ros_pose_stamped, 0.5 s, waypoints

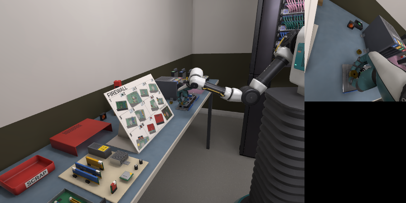R 571 -282 53, 0 0 -100, 67 -74 0, 18, tips 17 31 124, 23 64 125, 6 65 125, -9 40 59, -21 40 53. Base. Camera 563 857 479, 18 -92 -34, -98 -16 -6
pose: {position: {x: 0.5714, y: -0.2825, z: 0.0527}, orientation: {x: -0.933, y: -0.359, z: 0.001, w: 0.002}}
gripper: {position: 0.0179}
thumb: {thumb_x: 0.0170, thumb_y: 0.0315, thumb_z: 0.1237}
index: {index_x: 0.0234, index_y: 0.0637, index_z: 0.1249}
middle: {middle_x: 0.0062, middle_y: 0.0650, middle_z: 0.1246}
ring: {ring_x: -0.0094, ring_y: 0.0402, ring_z: 0.0589}
little: {little_x: -0.0212, little_y: 0.0402, little_z: 0.0533}
base: {forward: 0.0000, left: 0.0000, turn_left: 0.000}

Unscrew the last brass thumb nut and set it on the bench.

pose: {position: {x: 0.5716, y: -0.2841, z: 0.0531}, orientation: {x: -0.583, y: -0.812, z: 0.000, w: 0.000}}
gripper: {position: 0.0031}
thumb: {thumb_x: 0.0158, thumb_y: 0.0516, thumb_z: 0.1167}
index: {index_x: 0.0218, index_y: 0.0538, index_z: 0.1219}
middle: {middle_x: 0.0062, middle_y: 0.0561, middle_z: 0.1207}
ring: {ring_x: -0.0101, ring_y: 0.0419, ring_z: 0.0557}
little: {little_x: -0.0211, little_y: 0.0410, little_z: 0.0518}
